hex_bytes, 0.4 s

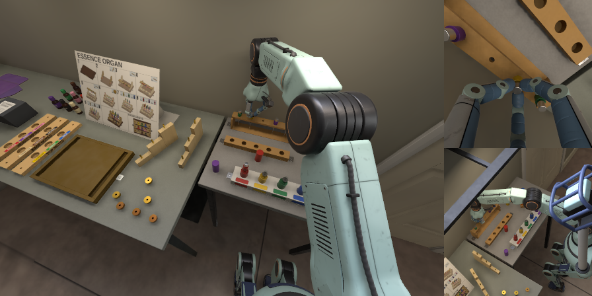R 129 490 545, 0 100 0, -99 0 11, 8, tips 0 -13 146, 10 6 146, -10 6 146. Base. Camera 592, 0 81 59, 100 0 0

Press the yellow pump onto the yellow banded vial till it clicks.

7FD7FE59E800800800FFF8008117F67EC7F57F280A7F77F3800800800
